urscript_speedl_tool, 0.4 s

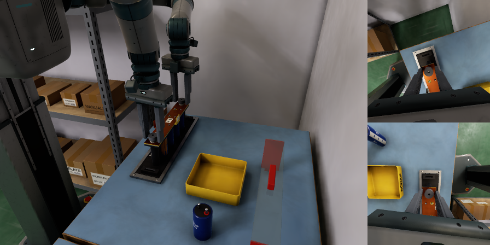R -107 437 656, 0 100 0, -89 0 45, 40. L -22 437 899, 0 100 0, 88 0 -48, 40. Base. Camera 557, -2 52 86, 100 3 0

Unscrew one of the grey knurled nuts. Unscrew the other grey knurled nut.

speedl(in_tool([0.001, 0.001, -0.001, 0.00, -0.01, 1.85]), a=5) # right
rq_move(174) # right
speedl(in_tool([0.000, 0.000, 0.001, 0.00, -0.01, 1.85]), a=5) # left
rq_move(175) # left
set_base([0.000, 0.000, 0.000])
